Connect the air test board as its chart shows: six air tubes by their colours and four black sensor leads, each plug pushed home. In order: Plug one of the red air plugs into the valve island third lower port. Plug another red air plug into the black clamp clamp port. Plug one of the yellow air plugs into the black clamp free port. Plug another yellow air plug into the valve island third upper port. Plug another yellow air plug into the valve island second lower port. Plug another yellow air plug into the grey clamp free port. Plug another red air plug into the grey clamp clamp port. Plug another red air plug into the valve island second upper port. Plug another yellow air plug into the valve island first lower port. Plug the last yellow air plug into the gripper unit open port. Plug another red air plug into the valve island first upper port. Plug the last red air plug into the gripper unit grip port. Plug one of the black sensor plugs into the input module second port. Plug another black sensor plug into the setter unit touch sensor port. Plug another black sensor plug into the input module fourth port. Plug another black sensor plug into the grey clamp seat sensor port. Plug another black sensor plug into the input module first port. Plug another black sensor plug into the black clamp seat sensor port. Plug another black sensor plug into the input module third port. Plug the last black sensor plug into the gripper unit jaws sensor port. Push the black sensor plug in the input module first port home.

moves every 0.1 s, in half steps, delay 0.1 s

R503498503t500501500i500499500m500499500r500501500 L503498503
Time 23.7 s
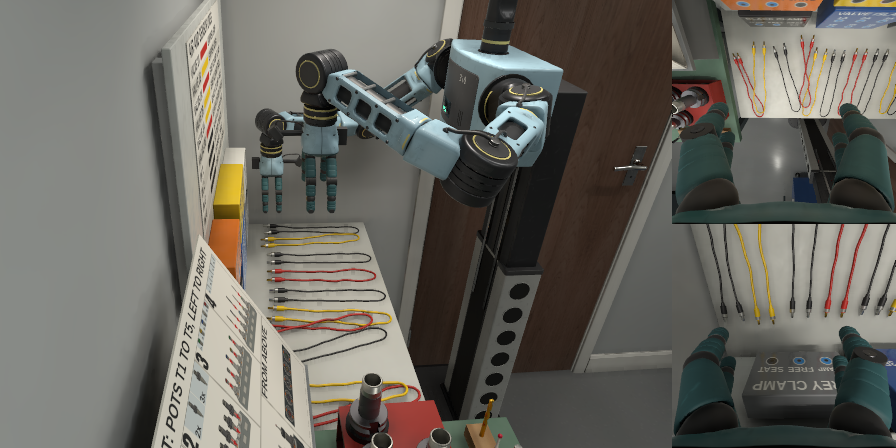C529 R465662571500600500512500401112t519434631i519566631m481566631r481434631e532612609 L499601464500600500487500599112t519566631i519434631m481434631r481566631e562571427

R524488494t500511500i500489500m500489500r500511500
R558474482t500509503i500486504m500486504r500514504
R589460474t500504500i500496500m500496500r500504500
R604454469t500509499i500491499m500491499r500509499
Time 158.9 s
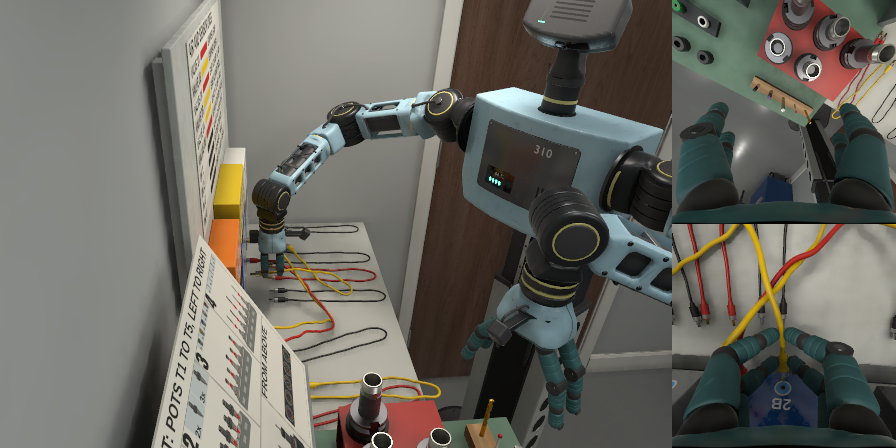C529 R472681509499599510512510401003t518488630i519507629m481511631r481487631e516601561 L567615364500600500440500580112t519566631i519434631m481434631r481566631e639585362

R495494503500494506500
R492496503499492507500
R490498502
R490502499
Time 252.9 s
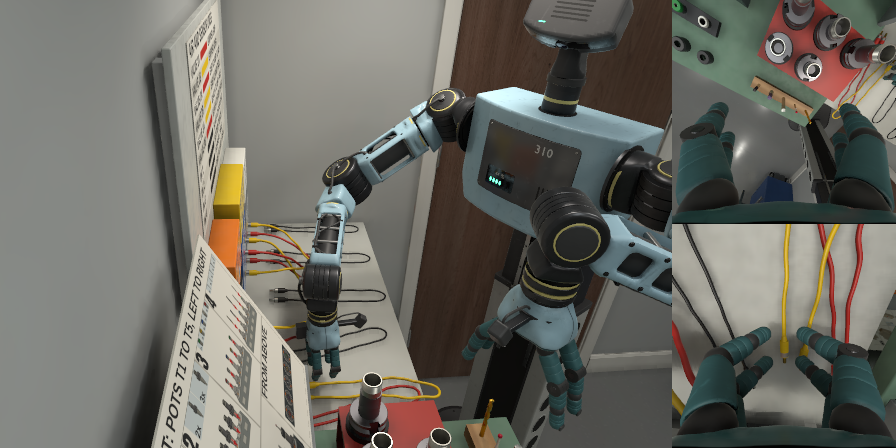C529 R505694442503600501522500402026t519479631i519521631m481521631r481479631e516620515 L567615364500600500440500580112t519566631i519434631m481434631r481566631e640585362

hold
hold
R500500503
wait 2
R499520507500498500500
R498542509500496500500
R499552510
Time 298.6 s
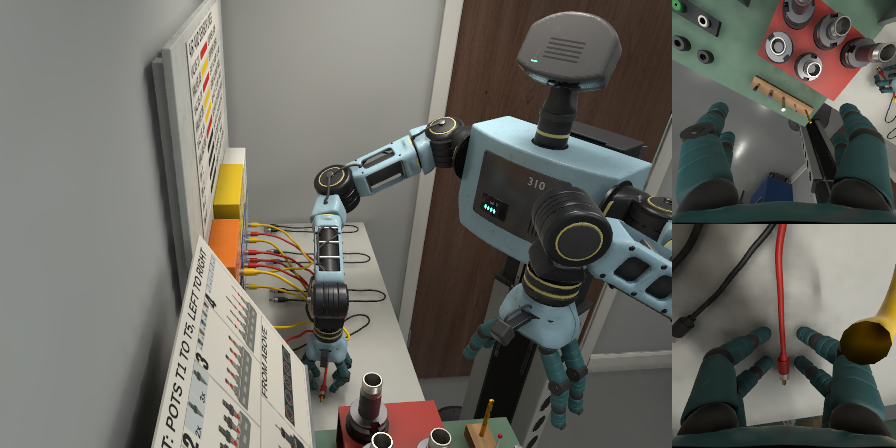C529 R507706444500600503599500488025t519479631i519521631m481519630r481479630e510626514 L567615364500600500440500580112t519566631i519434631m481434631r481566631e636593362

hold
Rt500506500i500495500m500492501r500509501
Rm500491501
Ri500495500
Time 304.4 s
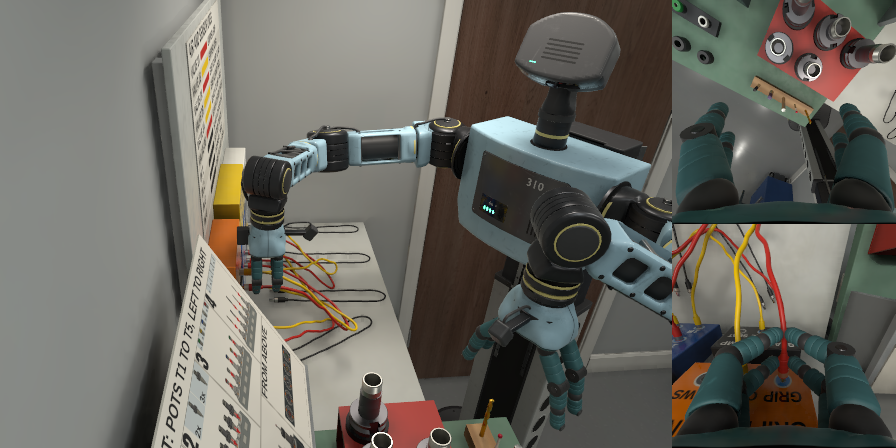C529 R477642442497600499517500401001t519492630i519508629m481511630r481488631e504601514 L567615364500600500440500580112t519566631i519434631m481434631r481566631e636593362

hold
Rt500511494i500483491m500479489r500522489
R497500503t500513493i500480489m500476487r500525487
R495500503m500475487
R490502502
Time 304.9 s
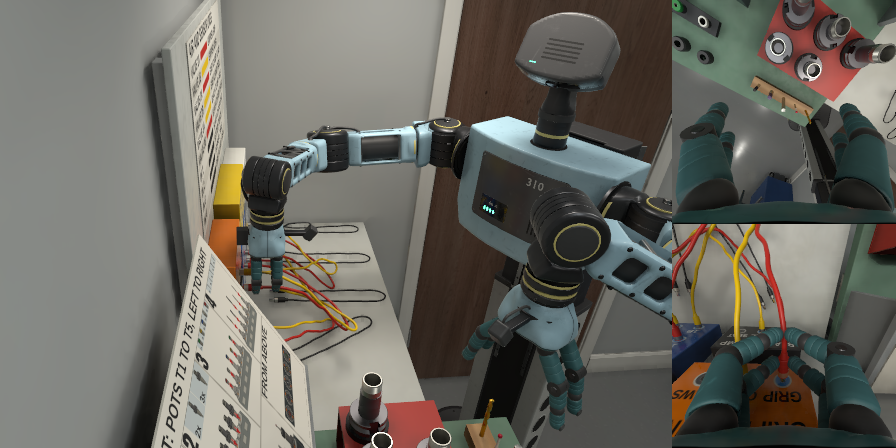C529 R476642442497600499517500401000t519492630i519508629m481511630r481488630e504601513 L567615364500600500440500580112t519566631i519434631m481434631r481566631e636593362

R489502501
R486502501
R484500500
R483500501
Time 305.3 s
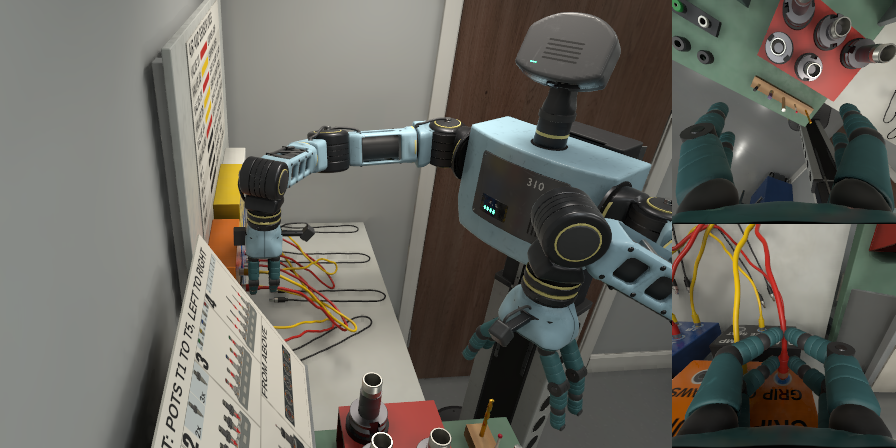C529 R475642442497600499517500401000t519492630i519508629m481511630r481488631e504601512 L567615364500600500440500580112t519566631i519434631m481434631r481566631e636593362

R480502501
R477502501500500500500
R480502501
R483502501
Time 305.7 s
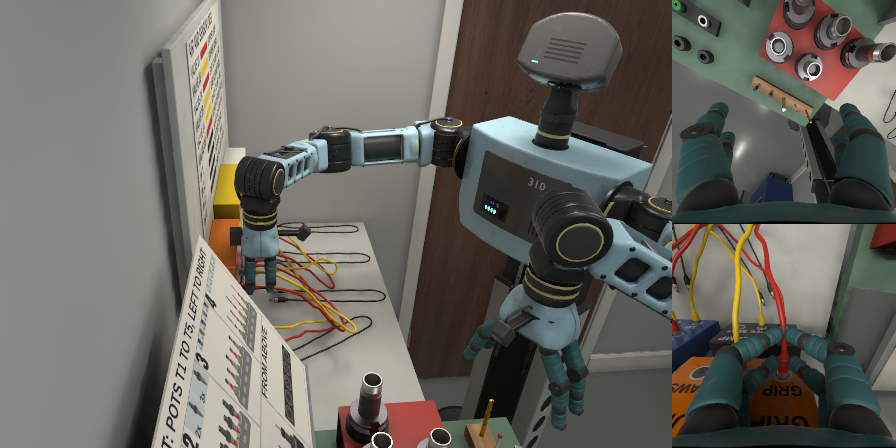C529 R474642441497600500517500401000t519492630i519508629m481511630r481488631e504600511 L567615364500600500440500580112t519566631i519434631m481434631r481566631e636593362

hold
hold
hold
R493502502t500512494i500482490m500477488r500523488
R500500503500500500500t500504497i500491495m500487493r500514493
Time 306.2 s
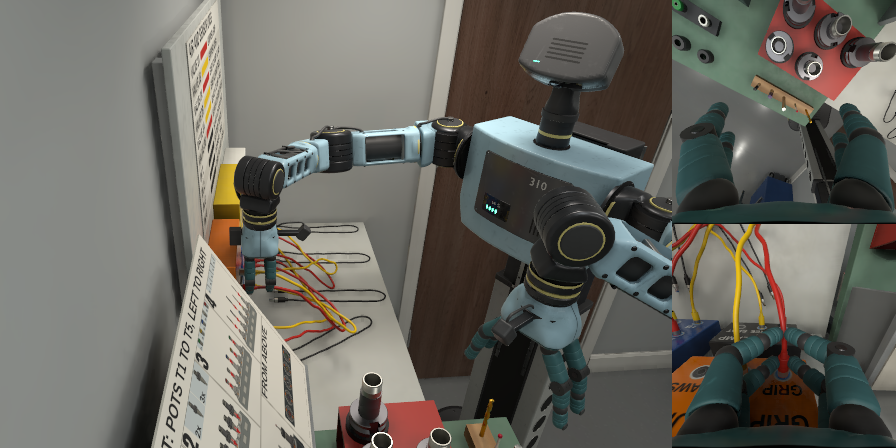C529 R474642441497600500517500401000t519492630i519508629m481511630r481488631e504600511 L568615364500600500440500580112t519566631i519434631m481434631r481566631e636593362

R502500501t500493500i500505500m500502499r500499499
R503496503t500488502i500512502m500509501r500492501
R510484504t500488502i500514502m500510501r500491501
R525468511i500510502m500510501r500492501
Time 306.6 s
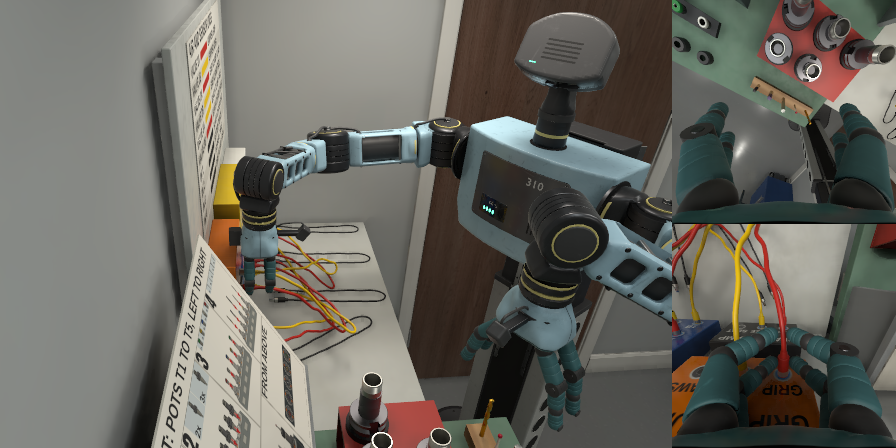C529 R473642441497600500517500401013t519484630i519513630m481515630r481484631e504600511 L566616363500600500440500580112t519566631i519434631m481434631r481566631e636593362

R546458545t500497500m500504500r500496500
R561456582500502500500m500501500r500499500e490492584
R569464616501502498500
R567472636r500501500
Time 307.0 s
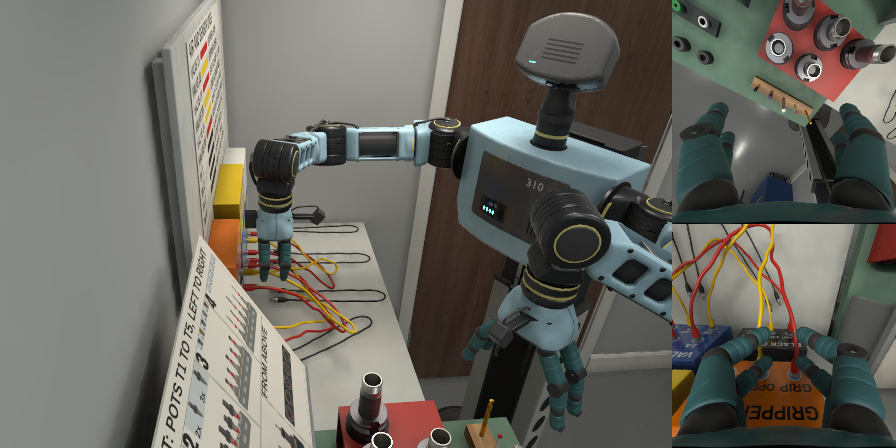C529 R482634452496600499516500401025t519479631i519520631m481521631r481479631e503599525 L567615363500600500440500580112t519566631i519434631m481434631r481566631e636593362

R555488649502502494500
R541502656
R522520657504502495500
R508532658504502495500
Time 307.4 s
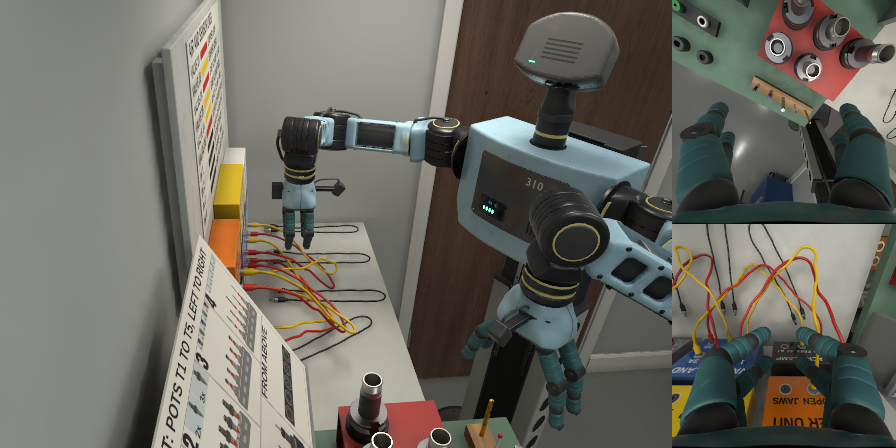C529 R490633474497600499516500401025t519479631i519520631m481521631r481479631e505600544 L567615364500600500440500580112t519566631i519434631m481434631r481566631e636593362

R498540657504502495500
R492544658504502495500
R492544658504502495500
R492544658
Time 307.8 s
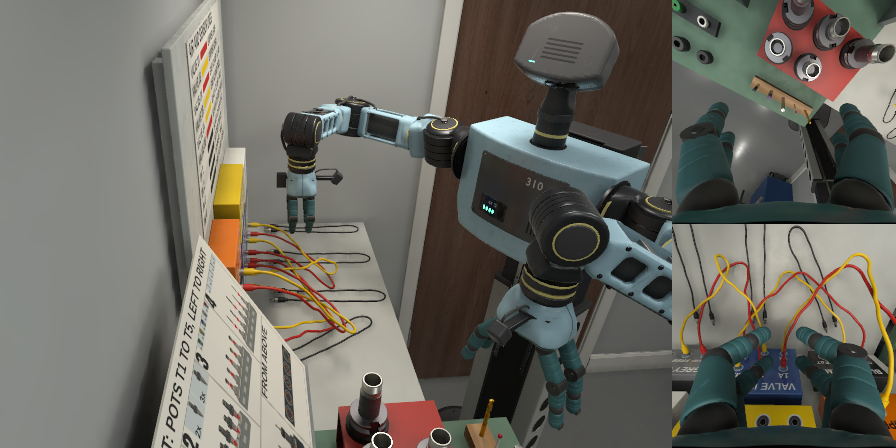C529 R488642505499600500514500401025t519479631i519520631m481521631r481479631e522597573 L567615364500600500440500580112t519566631i519434631m481434631r481566631e636593362

R492544655504502498500
R493542654504504498500e596472566
R493542654
R490544654
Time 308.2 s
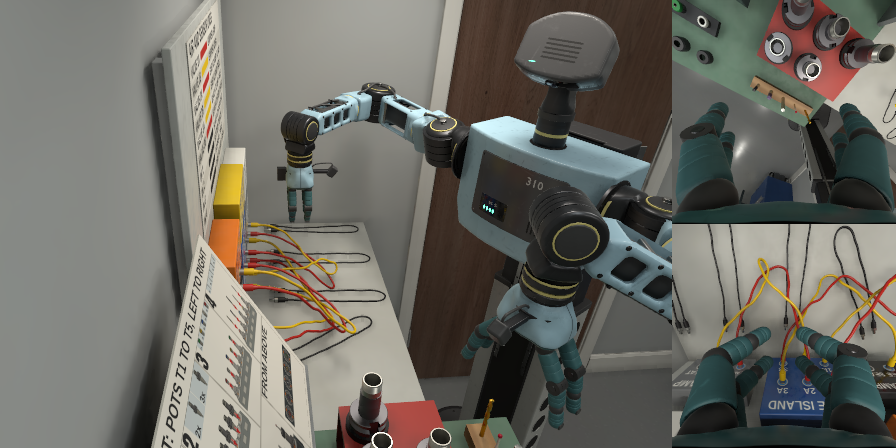C529 R487649531501600502513502401025t519479631i519520631m481521631r481479631e539592586 L567615364500600500440500580112t519566631i519434631m481434631r481566631e636593362

R490544654501502498500
R490544654
R492544655504502498500
R492544655e536494510
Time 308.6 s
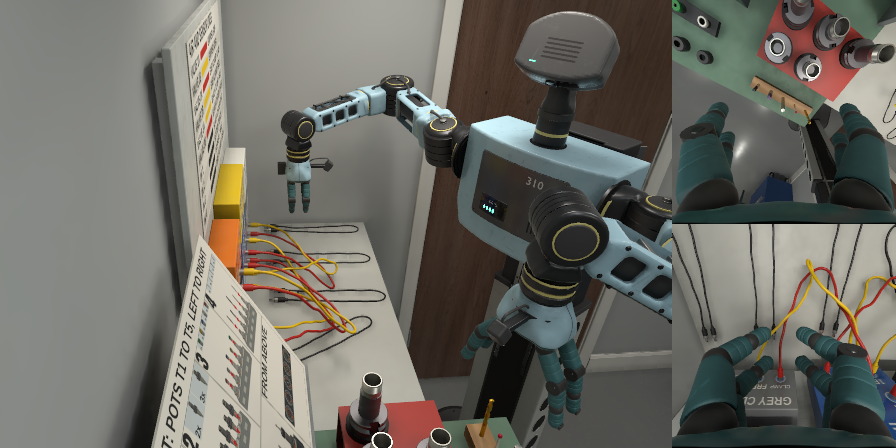C529 R485656554502600501512501401025t519479631i519520631m481521631r481479631e549589590 L567615364500600500440500580112t519566631i519434631m481434631r481566631e636593362

R492544652504502498500e523504507
R490548648503504500500
R488560635
R484574622504502501500
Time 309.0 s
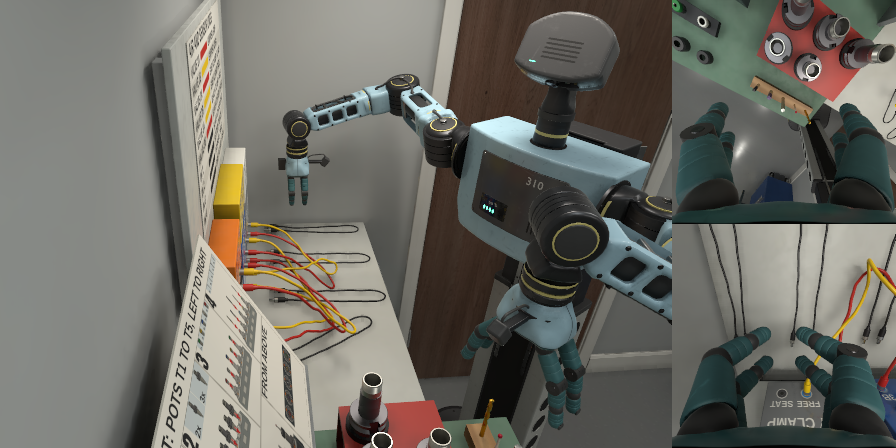C529 R482666583503600502510502401025t519479631i519520631m481521631r481479631e554589591 L567615364500600500440500580112t519566631i519434631m481434631r481566631e636593362

R481588600
R477598584504502501500
R473602567503502500500
R466600558503502500500
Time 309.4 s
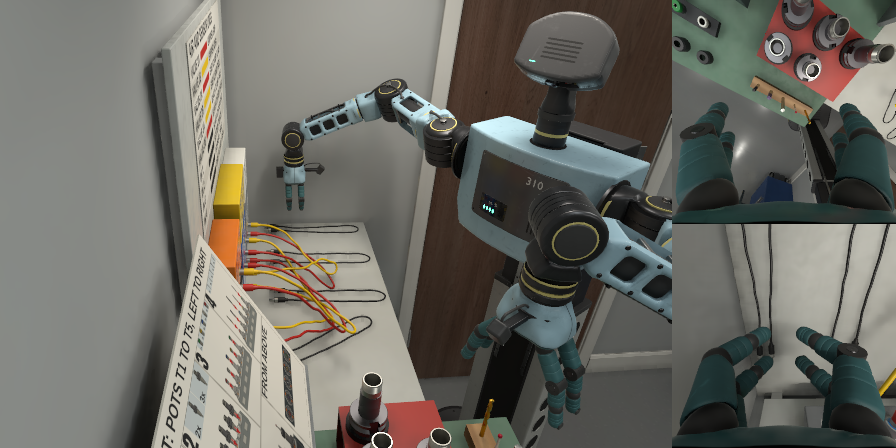C529 R479681598504600503510502400025t519479631i519520631m481521631r481479631e548592589 L567615364500600500440500580112t519566631i519434631m481434631r481566631e636593362

R446582538
R429560517
R438532501
hold
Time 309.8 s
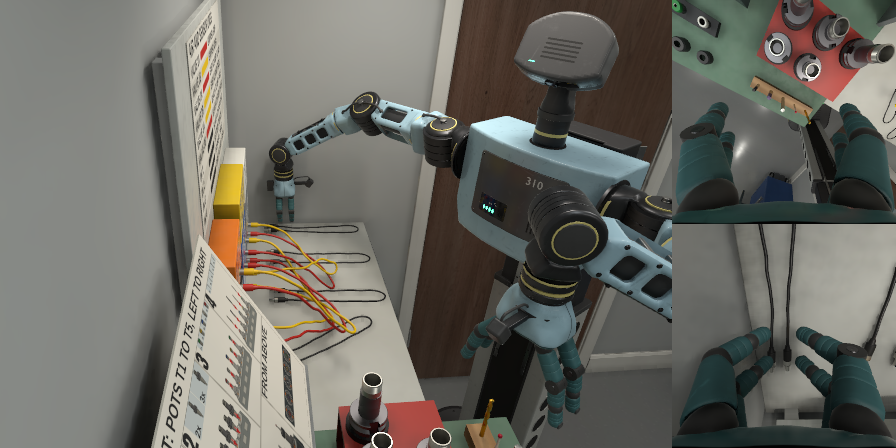C529 R470694605505600503509502400025t519479631i519520631m481521631r481479631e532600581 L567615364500600500440500580112t519566631i519434631m481434631r481566631e636593362

R486502495
hold
R501498498502500501500
hold
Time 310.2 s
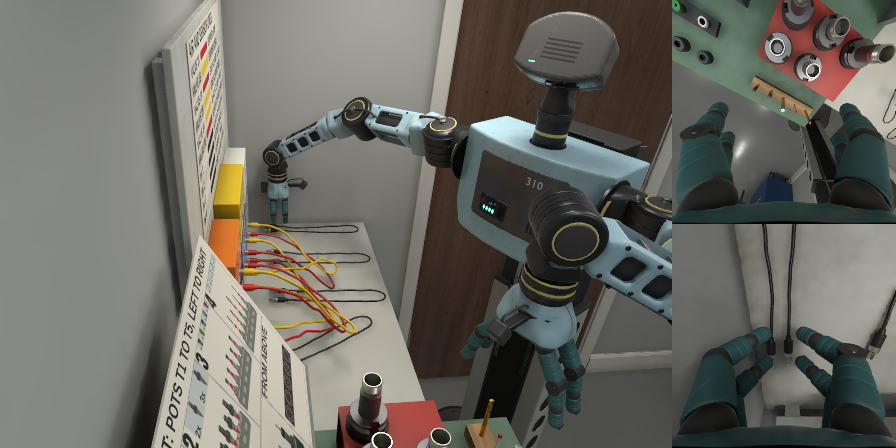C529 R467695604504600504509503400025t519479631i519520631m481521631r481479631e527602577 L567615364500600500440500580112t519566631i519434631m481434631r481566631e636593362

hold
hold
R505520491497498500500
R508540485494498500500
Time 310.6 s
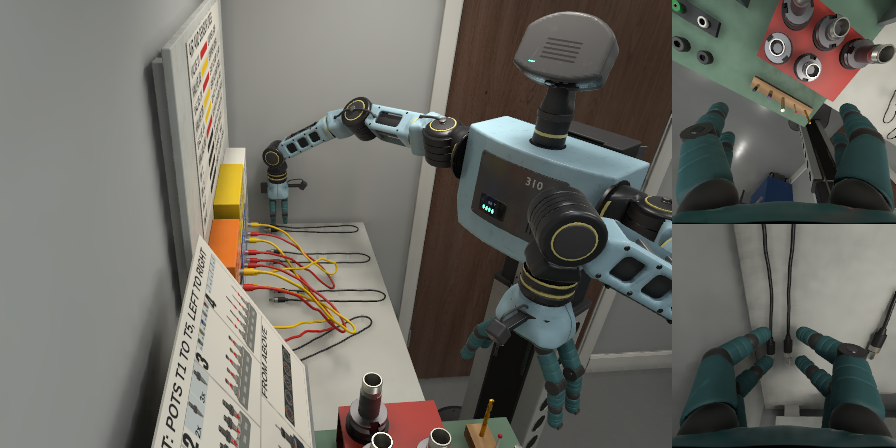C529 R467696604504600504509503400025t519479631i519520631m481521631r481479631e526602577 L567615364500600500440500580112t519566631i519434631m481434631r481566631e636593362

R506550484494498500500
R505546488494498500500
R504540493
R505534497
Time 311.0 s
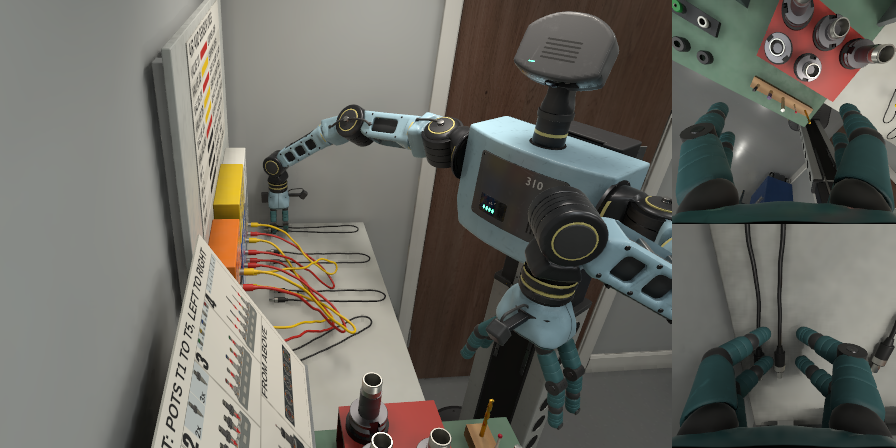C529 R468704602504600501510500401025t519479631i519520631m481521631r481479631e523606574 L566615364500600500440500580112t519566631i519434631m481434631r481566631e636593362

R506522500
hold
hold
Rm500500501r500500501
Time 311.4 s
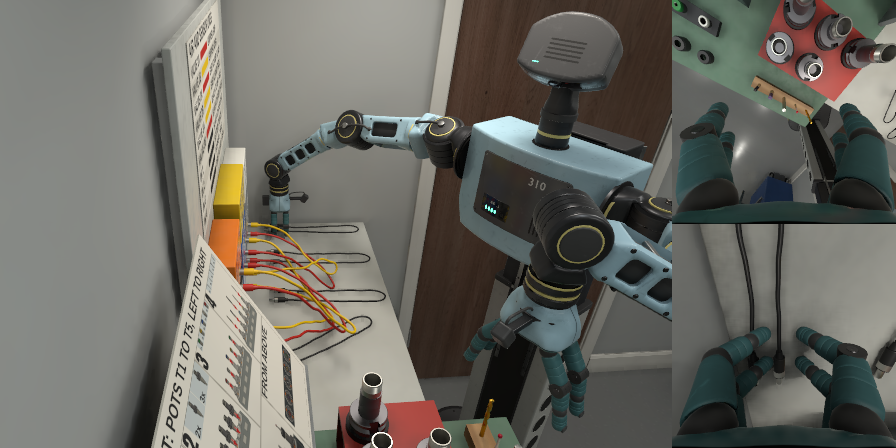C529 R468706601502600500510500401025t519479631i519520631m481520630r481479630e522609571 L567616363500600500440499580112t519566631i519434631m481434631r481566631e636593362

hold
Rt500503500i500495499m500497500r500503500
R503516503t500507498i500488497m500490498r500510498
R503516505t500512496i500481493m500483494r500517494
R502516507t500512496i500482493m500480493r500520493
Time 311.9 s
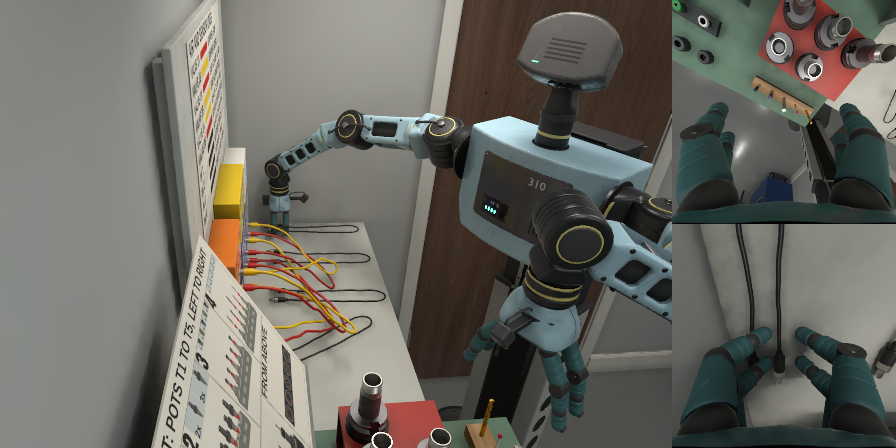C529 R468706602502600500510500401020t519481631i519517630m481521630r481480630e522609572 L567616363500600500440500580112t519566631i519434631m481434631r481566631e636593362

Rt500509497m500483494r500517494
R503510500i500492497m500487496
Rt500505498r500513496
Rm500486496r500514496
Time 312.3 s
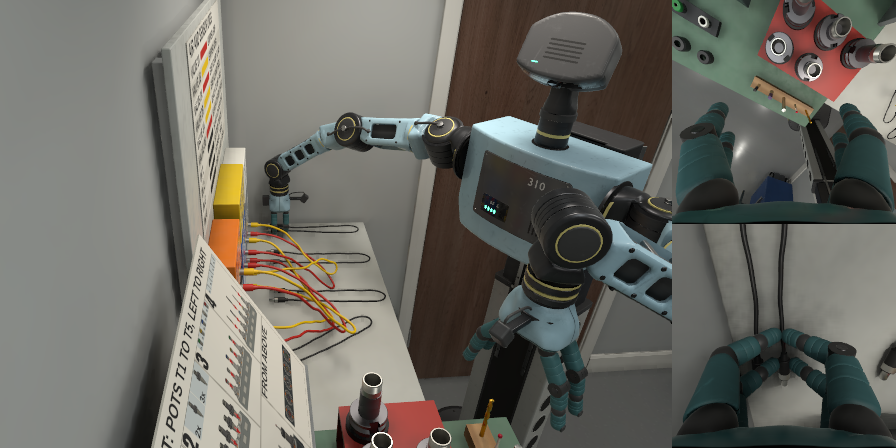C529 R468706603502600500510500401000t519490628i519505627m481512628r481488628e522610571 L567616363500600500440500580112t519566631i519434631m481434631r481566631e636593362

hold
Rt500506498r500514495
Ri500492497
R503510500
R503506500i500491496m500485494r500515494e503506503
R503502500
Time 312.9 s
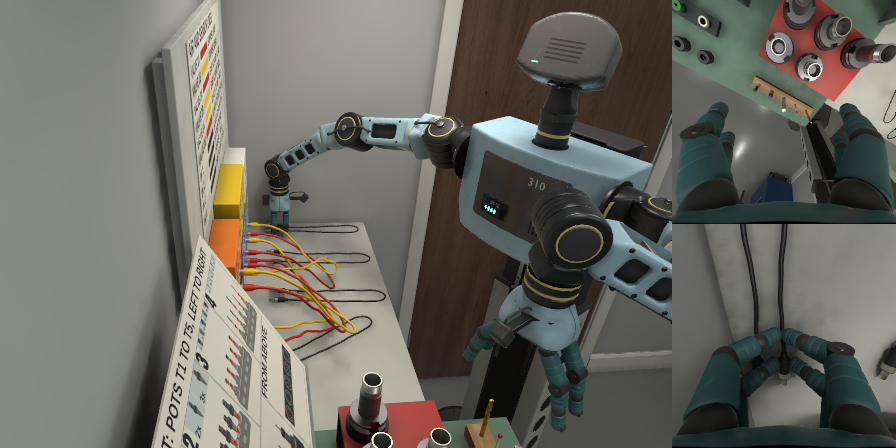C529 R468706603502600500510500401000t519490628i519505627m481512628r481488628e522610571 L567616363500600500440500580112t519566631i519434631m481434631r481566631e636593362

R503496500t500506498
R503484500
R504470498
R504466498t500507498m500484494r500516494
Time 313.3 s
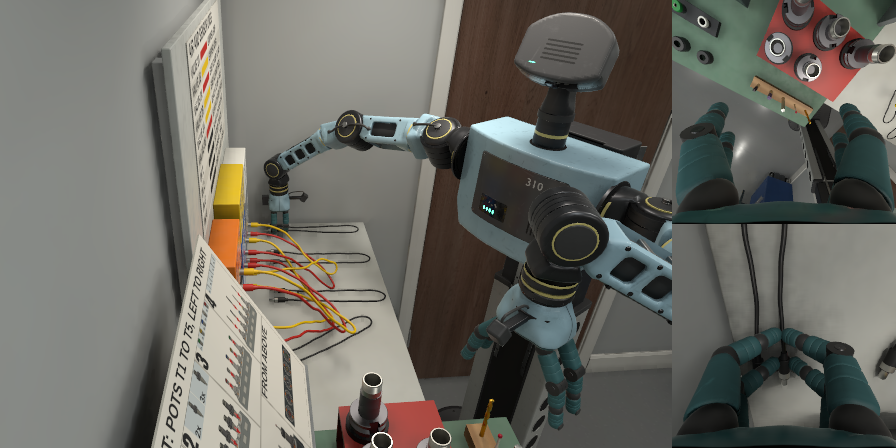C529 R468705603503600500511500401000t519491628i519505627m481512629r481488629e523609573 L567615364500600500440500580112t519566631i519434631m481434631r481566631e636593362

R504474498i500490496
Rt500507497i500490495
Rt500507497i500489495m500483493r500517493
Rt500508497
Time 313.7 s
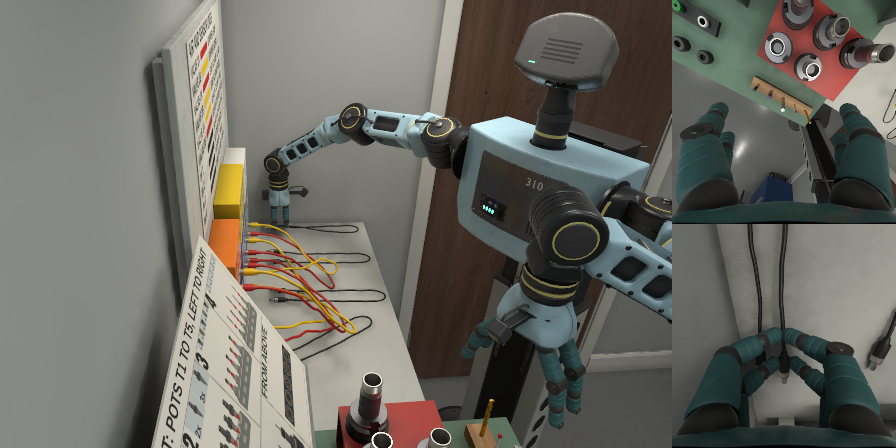C529 R468701602504600500511500401000t519491629i519505628m481512630r481488630e525605575 L567615364500600500440500580112t519566631i519434631m481434631r481566631e636593362

hold
Ri500488494
Rm500482492r500518492
R504496498
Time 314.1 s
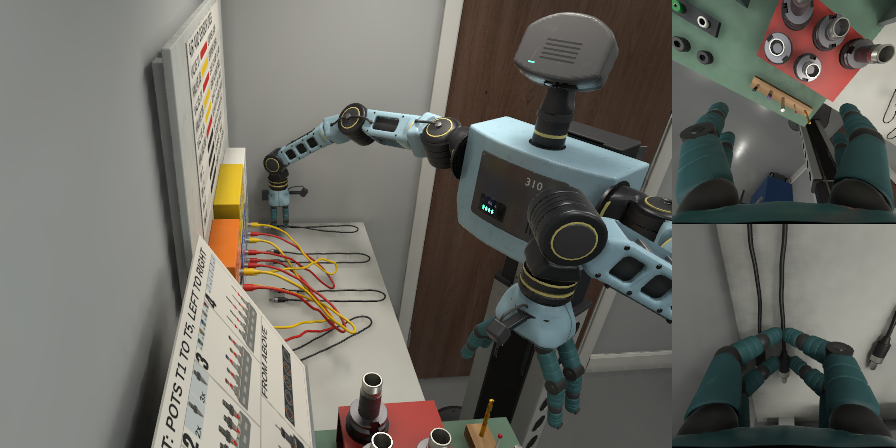C529 R468701602504600500511500401000t519492629i519506628m481512630r481488630e525605575 L567615364500600500440500580112t519566631i519434631m481434631r481566631e636593362

R505496497
Rt500508496
hold
hold
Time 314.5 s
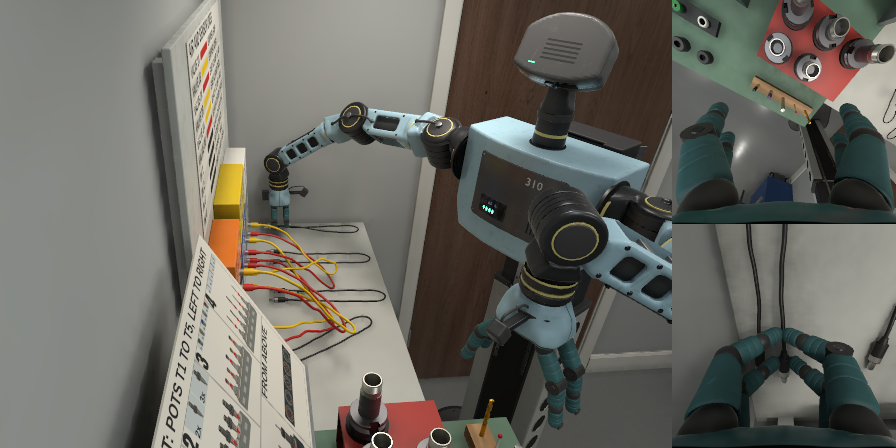C529 R468701602504600500511500401000t519492629i519506628m481512630r481488630e525605576 L567615364500600500440500580112t519566631i519434631m481434631r481566631e636593362

R530478499
R556456496
R565428483
R560408465
